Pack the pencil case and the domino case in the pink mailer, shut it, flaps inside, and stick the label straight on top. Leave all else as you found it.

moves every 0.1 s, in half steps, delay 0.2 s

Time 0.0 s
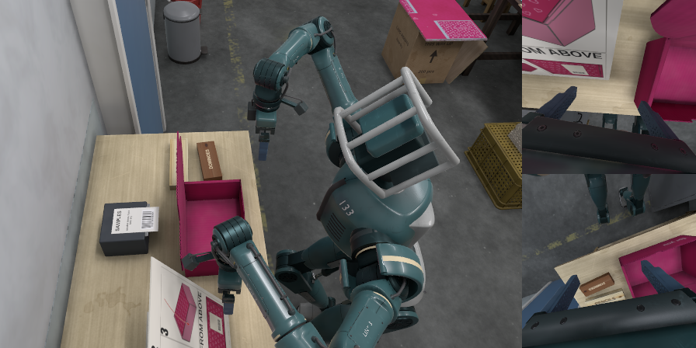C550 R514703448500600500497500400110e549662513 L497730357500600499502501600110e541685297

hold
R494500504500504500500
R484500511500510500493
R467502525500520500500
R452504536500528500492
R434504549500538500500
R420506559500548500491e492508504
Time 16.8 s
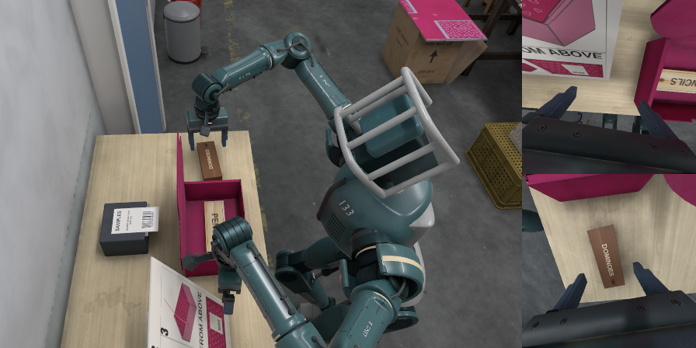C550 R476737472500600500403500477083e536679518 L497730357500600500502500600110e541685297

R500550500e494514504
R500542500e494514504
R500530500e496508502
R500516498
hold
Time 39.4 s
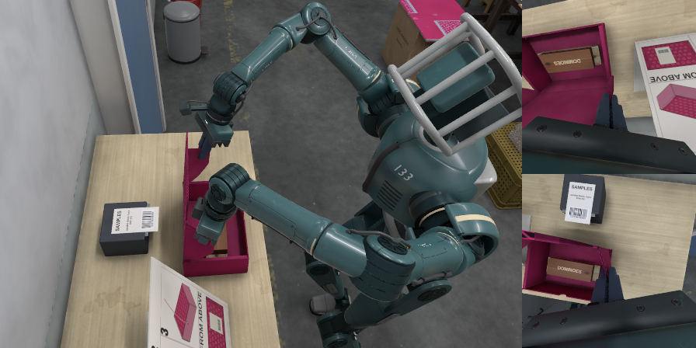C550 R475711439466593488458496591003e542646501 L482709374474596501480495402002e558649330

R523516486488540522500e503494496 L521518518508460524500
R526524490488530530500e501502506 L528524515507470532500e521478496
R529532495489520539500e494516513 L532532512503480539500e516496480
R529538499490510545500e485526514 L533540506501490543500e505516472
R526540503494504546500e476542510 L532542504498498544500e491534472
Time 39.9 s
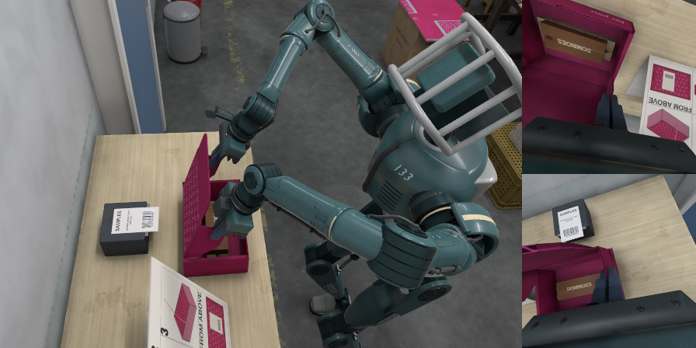C550 R481714435444583495494501600003e543643501 L487712378453588492518501402002e563642331

R522538502497500540500e469544501 L526540503497500538500e481536482
R516532501496500534500e472538489 L518534503498500532500e475540490
R510524500498500524500e478526484 L512524502500500522500e477538492
R504516499498500514500e486518487 L508516501500500514500e483532493
R502508498499500506500 L504508503
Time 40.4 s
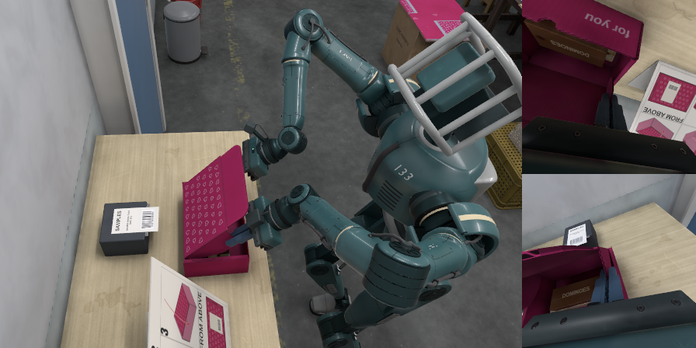C550 R488723435416554493496507600003e537653502 L495722380423563488520506402002e561649326

hold
hold
L500502502502500498534
hold
L500500500
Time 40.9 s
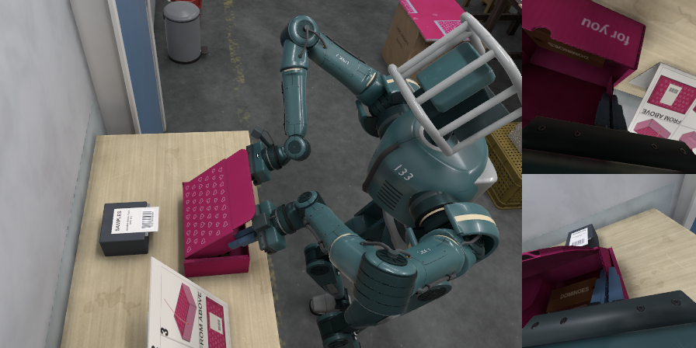C550 R489725435413548492495508600003e536655501 L496724380419557488520507402002e558653326

hold
hold
hold
L500498500
L514494500499500504500
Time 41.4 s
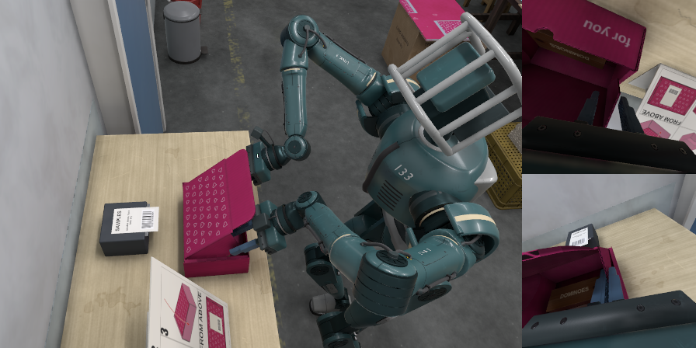C550 R489725435413548492495507600003e536655501 L496724381419558488520508402036e558653325

L531486499499502508500
L547478500498502512500
L553474497496506511500e520482491
L541480487495520503500e544490457
L521488475494534491500e569524409
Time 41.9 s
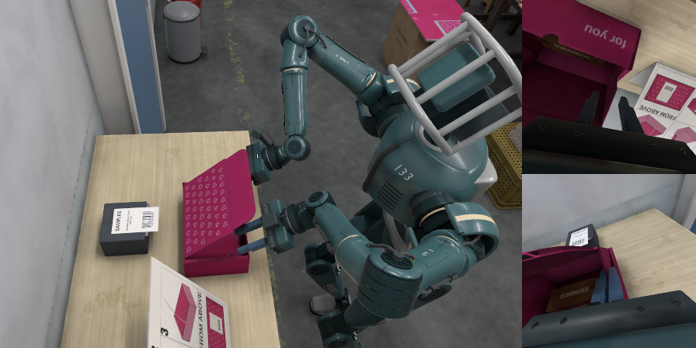C550 R489725435413548492495507600003e536655501 L502721381416553489518508402036e560652324

R500502500500502500500 L514494466491548482500e596552381
L515494462489558480500
L514492466493554481500
L513492472497546483500
L512492478501542484500
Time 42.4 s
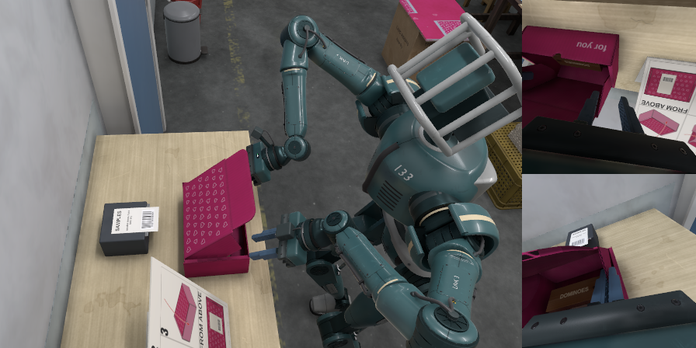C550 R489725435413548492495507600003e536655500 L510718374422561514484502401036e581658302

L509492485516532478500e545526476
L505492495534520471500e526558470
L506494499547514466500e511576473
L508492501558512460500e506574479
L506488503565510455500e496556489
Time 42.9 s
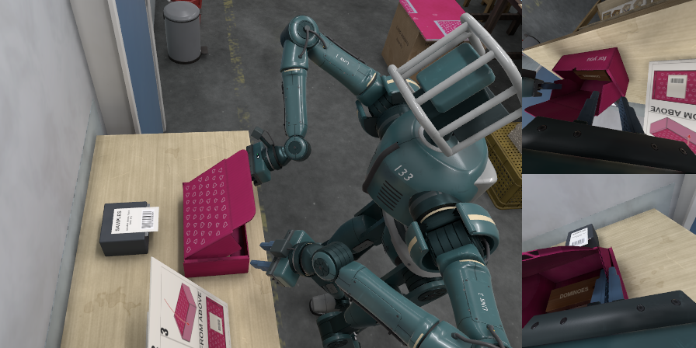C550 R489725435413548492495507600003e536655500 L513716369444570545455519413036e597666293

L503484505566506451500e484540497
L499478508562502446503
L492478511554496438500
L486476512546494433505
L484474511545492431500
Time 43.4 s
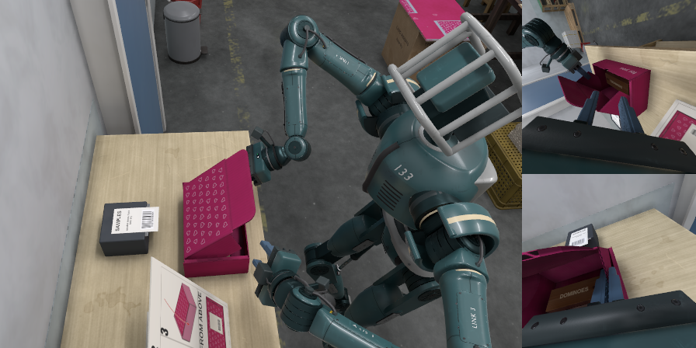C550 R489725435413548492495507600003e535655500 L514713370474550583473579444037e595679290

L484476509543492432503
L484476509540492436500e472504511
L482478507537492442500e476504510
L483480505533494449500e482510507
L487484504528496456503e487508506
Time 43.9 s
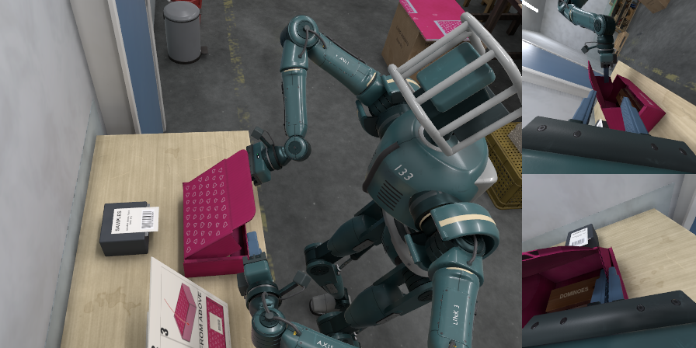C550 R489725435413548492495507600003e535655500 L510706373490522597532593482045e585681294

L489488502522496465500
L491490503517496475500
L494494501511498484500
L496496501506498491500
hold
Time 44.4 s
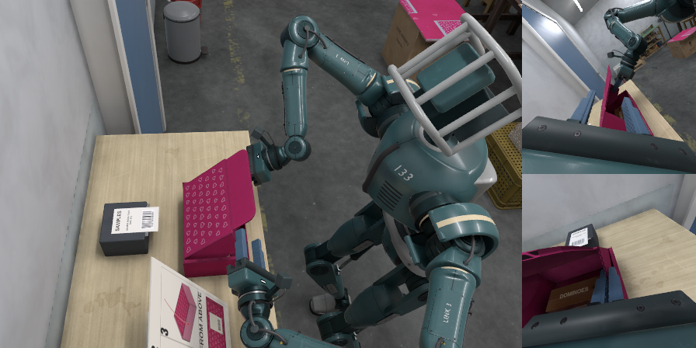C550 R489725435413548492495507600003e536655500 L506702374489502599565576506048e581683295

L500500500500500498500
hold
hold
hold
hold
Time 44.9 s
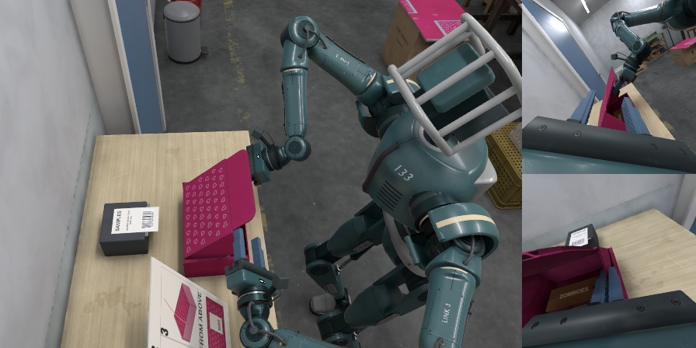C550 R489725435413548492495507600003e536655500 L506702374489499599568572508048e581684295

hold
L500502502
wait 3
L501502516500500502500
L502502535499498504494
L499502549
L497504552500500502493
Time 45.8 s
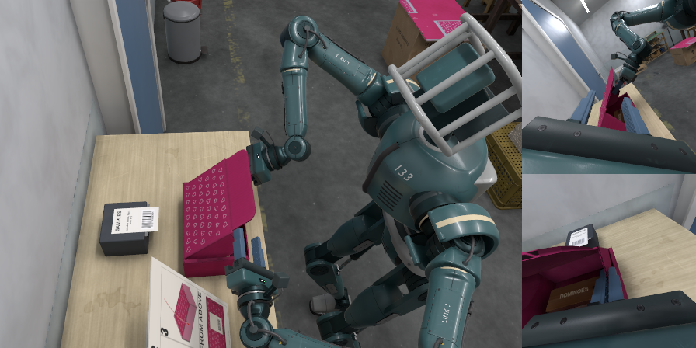C550 R489725435413548492495507600003e536655500 L506702375489499599568573508048e580684295

L496502548
L495500538
L498500520
L499502506
hold
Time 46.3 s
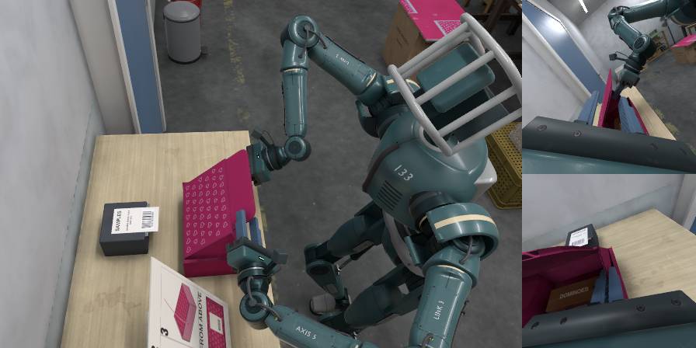C550 R489725435413548492495507600003e536655500 L505702388488500599566574508036e575684298

L498500500500498500464
hold
hold
hold
hold
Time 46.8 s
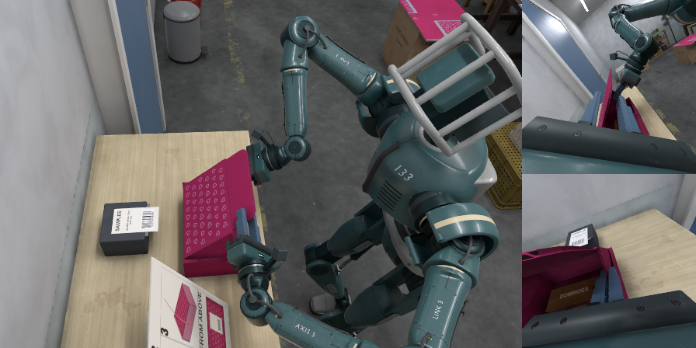C550 R489725435413548492495507600003e536655500 L505702388487500599566574509024e575685298

hold
hold
L502502500500500500500
hold
hold
L500500500
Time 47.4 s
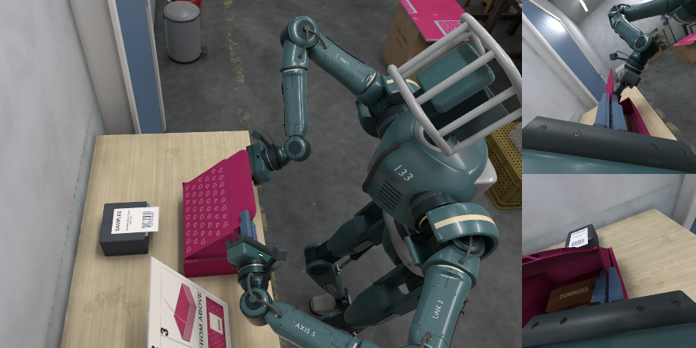C550 R489725435412548492495507600003e535655500 L505702388488500599566575508002e575684298

R500500500500500498533
hold
hold
hold
hold
hold
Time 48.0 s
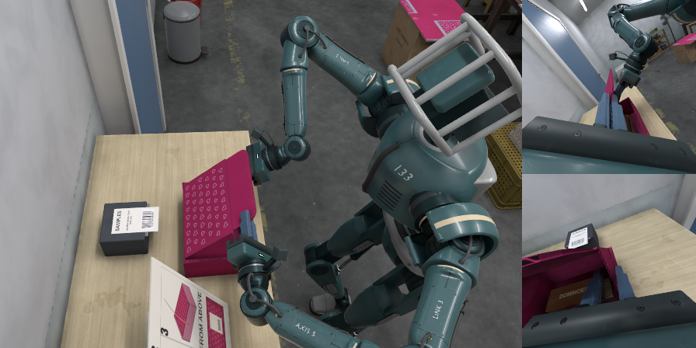C550 R489725435413548492495507600029e536655501 L505702388488500599566575508002e575684298

R502498500
R514490502
R527482507
R545472512
R553464524498498498500e531470532
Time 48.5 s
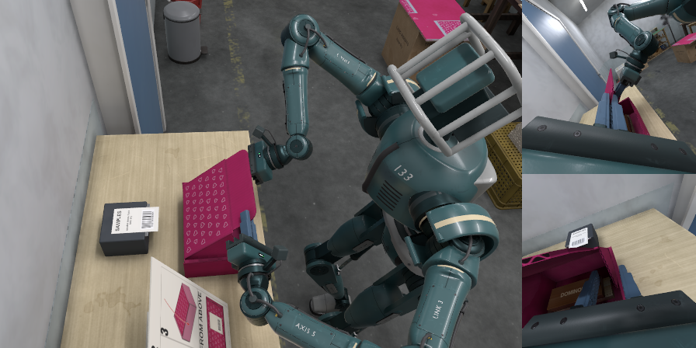C550 R491724435413548492495507600036e536654501 L505702388488500599566575508002e575684298

R537464555497492493500e556478583
R510470583497486491503e582498632
R490476592496480489500e603528652 L502504500499500506500
R476478577492474486509e605564643 L504508501500500512500
R459482537491466482500e574570598 L508512499498500520500
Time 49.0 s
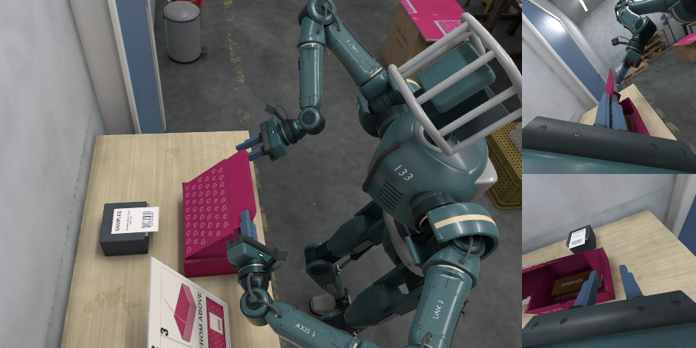C550 R498716449416552485488510599039e548650519 L505702388488500599566575508002e575684298

R441488502489458480500e531538540 L508514499497500526500
R436488483489456480511e501510504 L508516499499500528500
R443486480489462484500e483504491 L508516499499500528500
R451488481490468486500e472512487 L508516499497500530500
R453492481492468486513e462530487 L506514501497500530500
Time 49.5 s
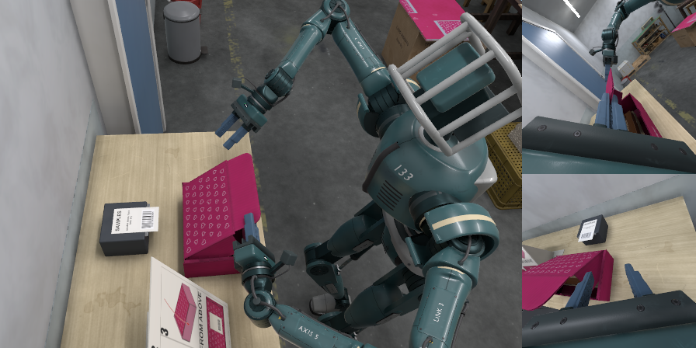C550 R485712454437562454459523588058e563661540 L508706389488500599549587506002e577687297

R453496469491462482500 L508520499498498536500
R450500448488454478500 L508524499496498548500
R457504421486450477515 L508528499494500556500e507520497
R474516396485452479500 L506532499494500558500e504522499
R487524382485454479521 L504532499495500560500e502524500
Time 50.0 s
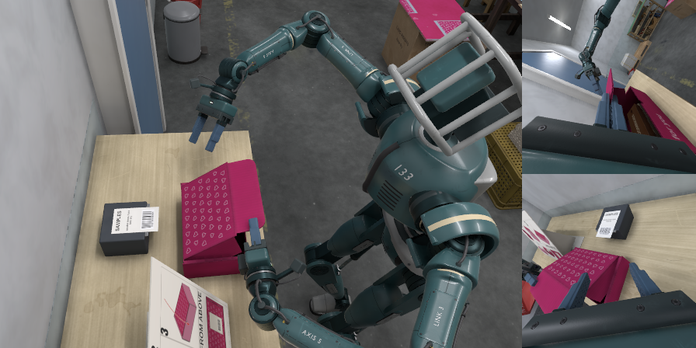C550 R472711445469565431437540567075e550669533 L510711389487500599516599502002e578691296

R489526380487456479500 L502532498495500560500
R489526390489462484515 L500528500493500560500
R492530407490470486500 L494526499493498560500
R495536426494480489500 L490522498495498560500
R500546445497490495500 L488520498496500558500
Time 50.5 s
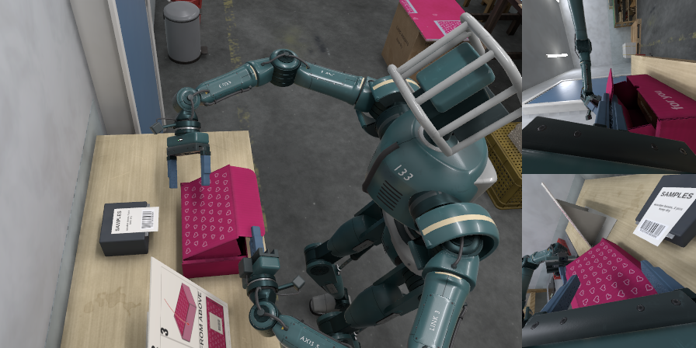C550 R469717415512559420426559532110e528682501 L511719389488500599463593495002e579697297

R503550462498496500500 L488516500495500552500
R502544476500500500500 L487512502496498544500
R501530484 L490508500498498536500
R499514492 L494504499500500524500
L496502499501500514500e495502503
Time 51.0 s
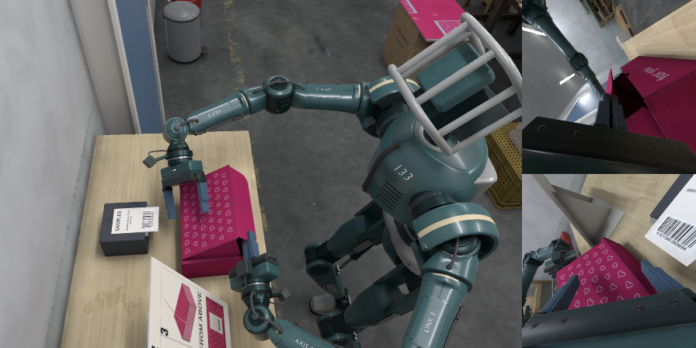C550 R469729403521556420426563525110e524691482 L508724389488501599425565490002e577704298

L498500500501500508500
hold
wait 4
L500498500
hold
hold
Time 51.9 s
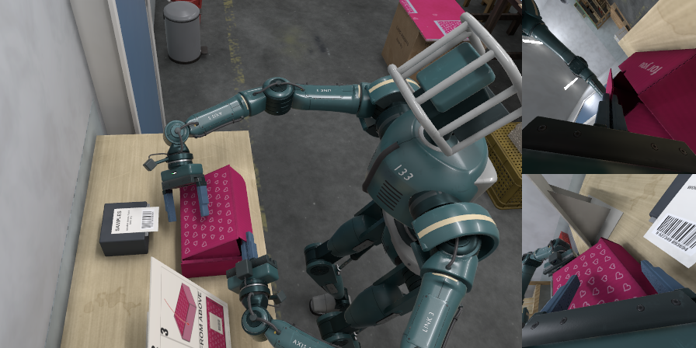C550 R469730402520556420426563526110e524692482 L507724389488501599419558490002e577704299

R504502499500498500500 L500496500503500494510
R509504497 L500494500504498487508
R511506498500496500500 L502494500504496478500
R509504497 L502492500506496468509
R507502497498498500500 L504488501507498461500
L508486501506500456521
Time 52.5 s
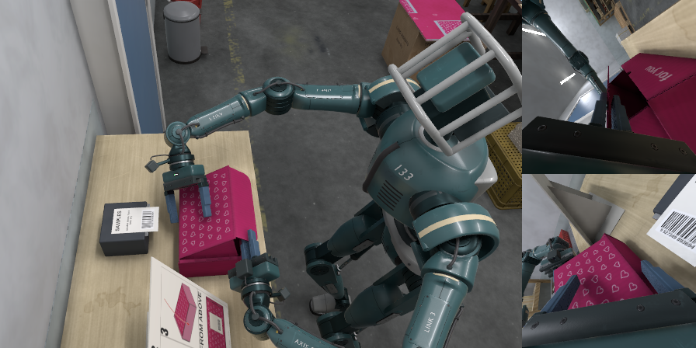C550 R471730402522556420426563524110e524692482 L507723389486500599427568490011e577703298

L510484500506500454500
L512484492506500456520
L511486472507502461500
L514488454504502468519
L522492455495504493500
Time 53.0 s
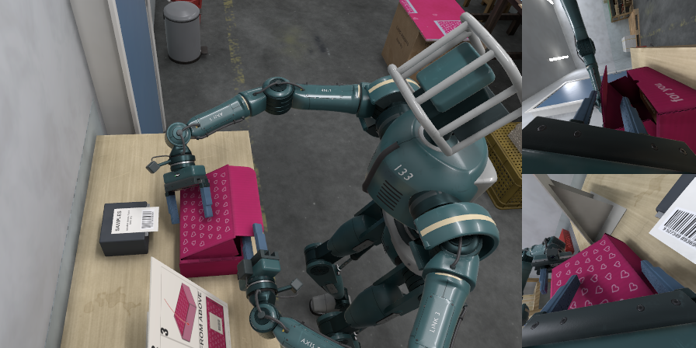C550 R472730401522555420426563523110e524692483 L510719387485499599460592494048e580699296

L532496471486508520513e529478485
L540500491477512541500e524478488
L544500502470516556512e522478490
L548502506469518561500
L549504509468518563512
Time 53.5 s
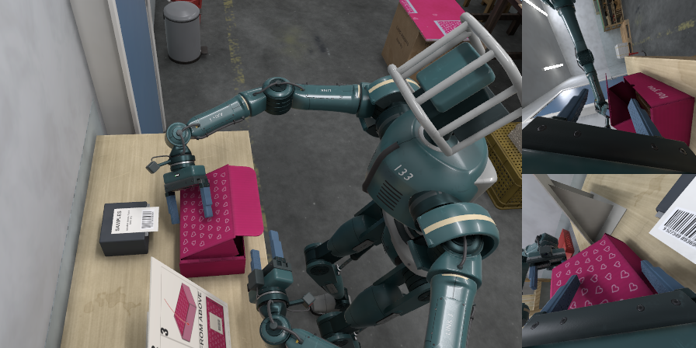C550 R472730401522555420426563523110e524692483 L518718380491510599450586487077e587694292

L547502508466516563500
L548500506466516563512
L546500506467516561500
L543502508467516559508
L534504524469516549500
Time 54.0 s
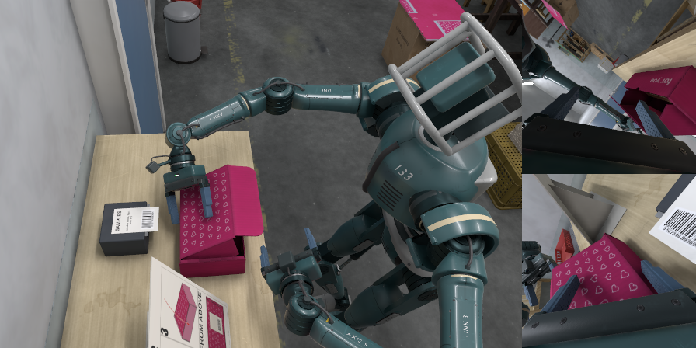C550 R472730401522555420426563523110e524692483 L530718382493536593409537479104e596690290

L524506547469512535500
L511510575471508517500e431468520
L502512594471504503500
L497512597474500497500
L494512588478498496500
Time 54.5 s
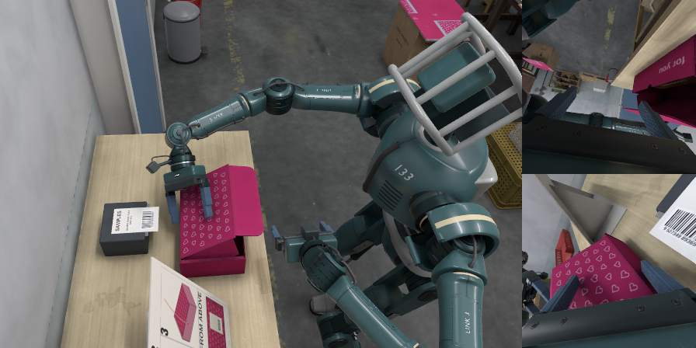C550 R472730401522555420426563523110e524692483 L537719394488558580401500485110e593685290

L485510562484500497500
L473508538492500499500
L468510519
L466514510
L467520502
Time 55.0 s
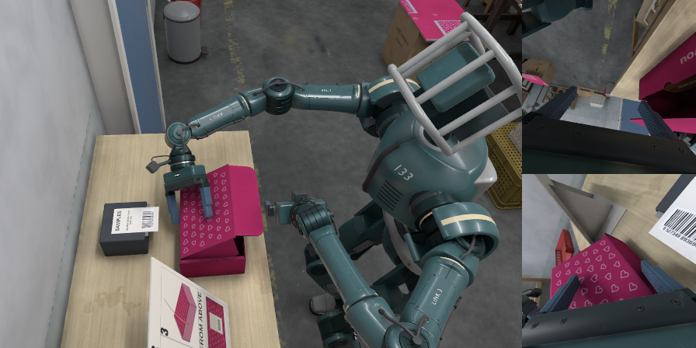C550 R472730401522555420426563523110e524692483 L532722412489570571401499486110e569675304

L466526498e488506508
L464528496500498502500e488506510
L461524493499498506500e491516505
L457520492500498510500e491518506
R504512499504496503500 L453516492500498512500e493510505
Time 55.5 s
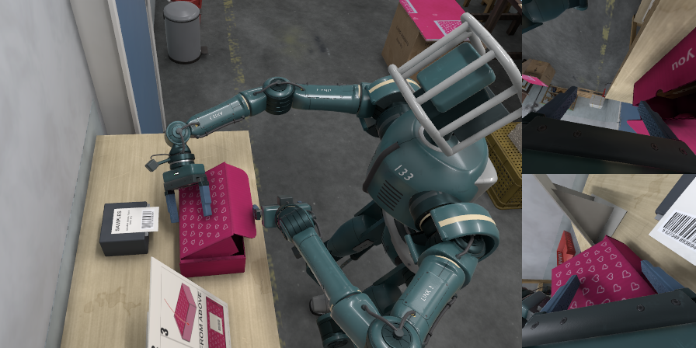C550 R471729401522554419427564523110e524692483 L525729412490570570401500486109e564677307

L455510492500498514500
L459506493500498514500
L474502495500498510500
L491500496499498506500
L496498497
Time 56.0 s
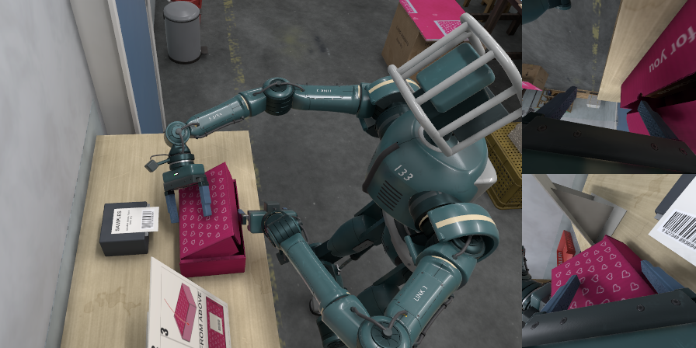C550 R471730402522555419427564523110e524692482 L516734411484570570401491486109e562680309

hold
hold
R504512501506498503500 L496498497
R506518501509498506500
R506522501511498504500
R504524503514498502500 L498498500
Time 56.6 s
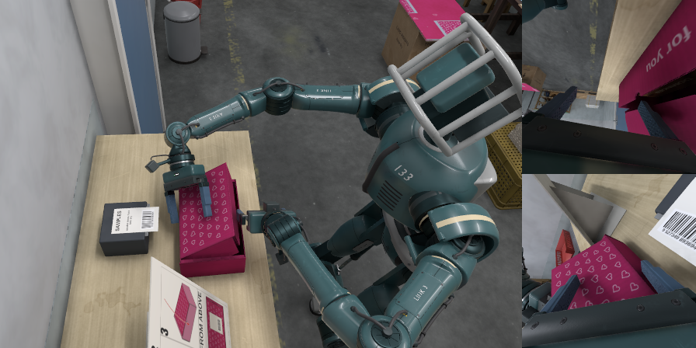C550 R471730401522556420426563524110e524692483 L515734411482570569402489485109e562680309

R503526505516498503500 L498498500499500504500
R503524505517498505500 L500496500
R503524505518498503500 L504496499499500504500
R501526504518498503500 L508496499
R502526502520498504500 L512494500501498504500
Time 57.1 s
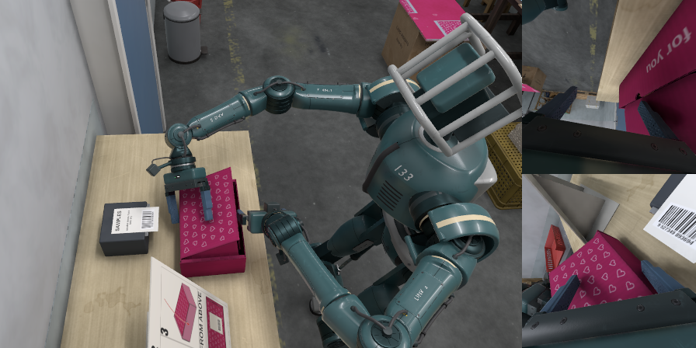C550 R471733402520564426424558529110e524690482 L516734411482570569402489485109e562680309

R501526504520498504500 L514492499
R499522504520500504500 L520490489500500500500
R497522504520500504500 L523482474
R497520504518500503500 L534470455499502496500
R495516503515500505500 L544458437501500492500
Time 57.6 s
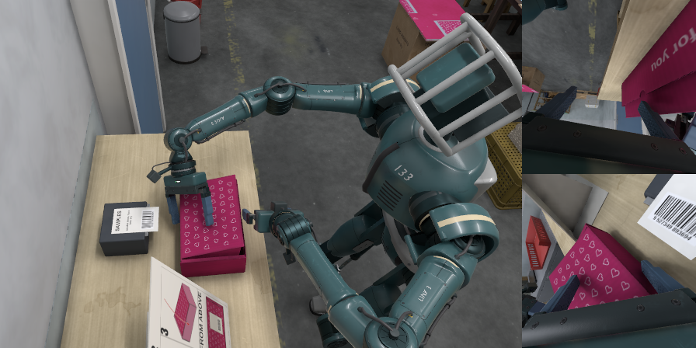C550 R472737403520575437423552537110e524688478 L520732410480570569402487485110e564678307

R495514503515502505500 L538452423502500490500
R495512503514502502500 L528450414502502490500e581504458
R494510501512500502500 L519450414500502490500
R494512501509500504500 L516452422500500490500
R496508501508502503500 L511464439501500492500
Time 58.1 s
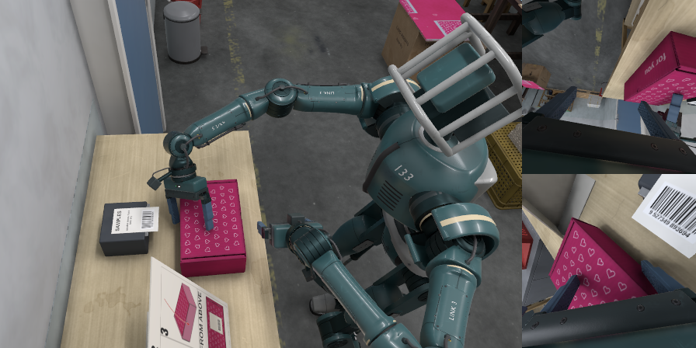C550 R471740404518583447422545543110e524686473 L529721393485570570401494485110e583679295

R498510502506502503500 L507478461501502494500
L502490480
hold
hold
hold
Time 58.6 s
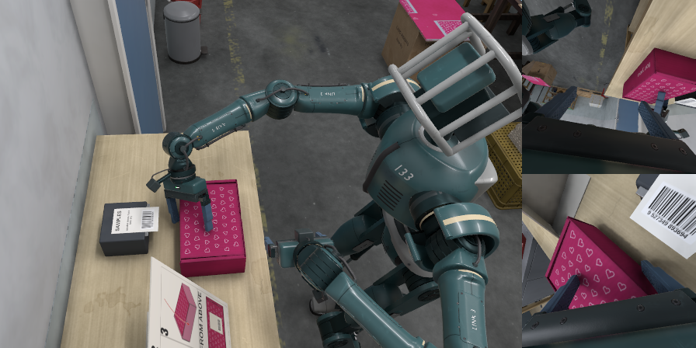C550 R471741405517585451421542545110e524686471 L532713379489570570401500485110e594680291

R496510499504500503500
hold
L498502500
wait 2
L498502500
hold
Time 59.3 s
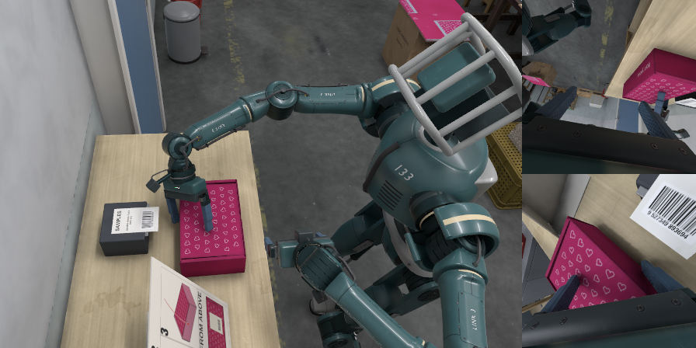C550 R471741405518585451421542545110e525686471 L532713379489571570401500485110e594680291

R498508500 L496502501500500500492
R498494500 L481504505495498503500
R498476500504500503496 L463506512489496506475
R499448504504504503500 L439508522481494513500
R503430509504508501460 L417512532474492518464e422462541
R499442526512522500460e507440532 L398516539470492519500e411450557
R499462542520534502460 L387518541466490520500
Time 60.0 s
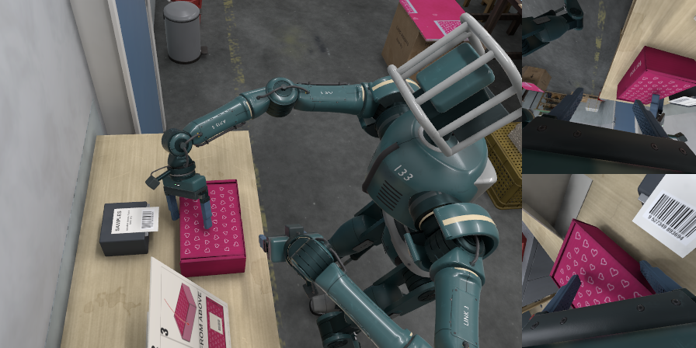C550 R471736405516587453422541547106e525682472 L524714381484575564402494483084e586678294

R497472552526542503460 L385516540463488524500
R496474556528546501460 L385514540465488524500
R496474558528548501466 L385514539465490524500
R498476559528548501500 L385516539465490524500
R498476557528546501500 L385516540465488524500e437478617
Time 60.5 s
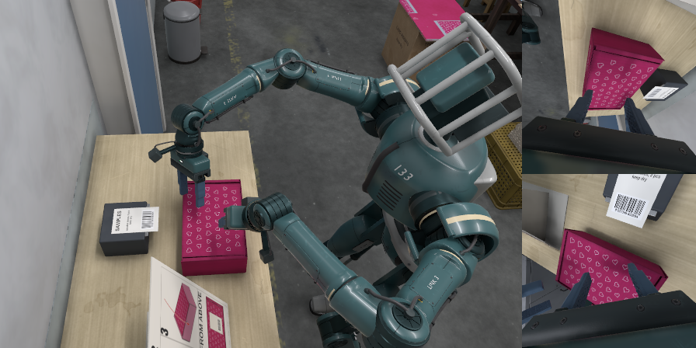C550 R470724416502594467441528576061e528666481 L495718391464586536407469481057e562666313

R501476553526544501500 L385514538466488522500
R500480545522536502500e511476498 L394510536468490523500
R500484536518528501500e506488499 L409510531470492519500
R511484508514518500500 L429518520474490512500
R514478488513508504500 L451526512473484501500
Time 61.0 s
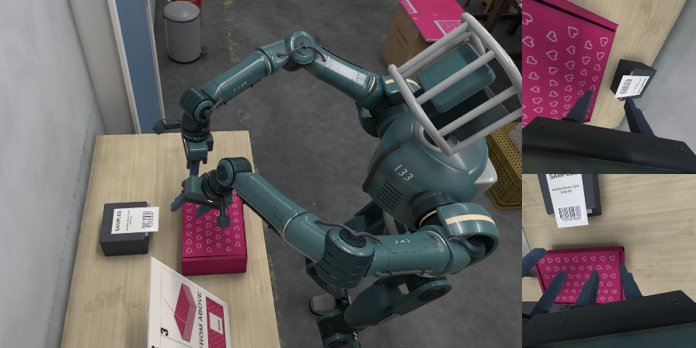C550 R468718433491599492478506597036e532656483 L465721402444582507418445487057e545662343

R516478477510500510500 L471532503
R515478470
hold
hold
R499484482 L501550504
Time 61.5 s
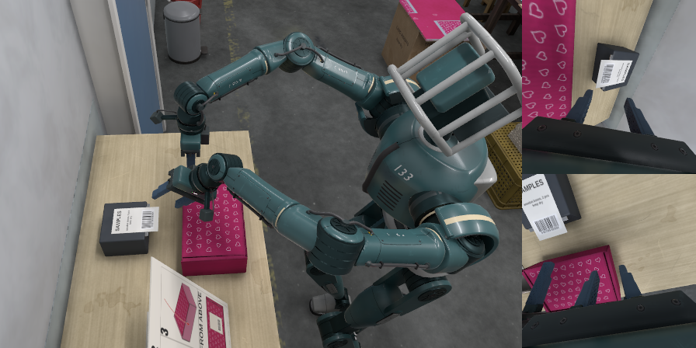C550 R468718438497600496493504600036e531657483 L454717405432573509426433491057e543663348

R483484493
R465482504e500498500
R457480513e495508495
R462484532
R469488551
